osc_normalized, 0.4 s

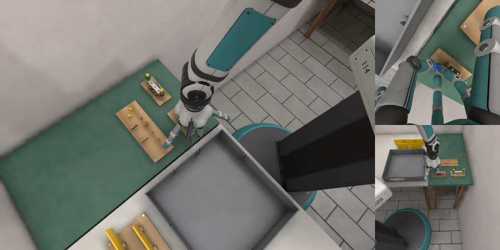R 524 -24 831, 0 0 -100, 44 -90 0, 22, tips 0 -19 147, 106 -35 135, 12 15 147, -11 15 146, -112 -36 130. Camera 560 228 1458, -3 -37 -93, -100 -1 4

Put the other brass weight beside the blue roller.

[0.015, -0.004, 0.064, -0.001, 0.001, 0.014, 0.72, 0.000, 0.000, 0.000, 0.022, -0.008, -0.024, 0.000, 0.000, 0.000, 0.000, 0.000, 0.000, 0.000, 0.000, 0.000]
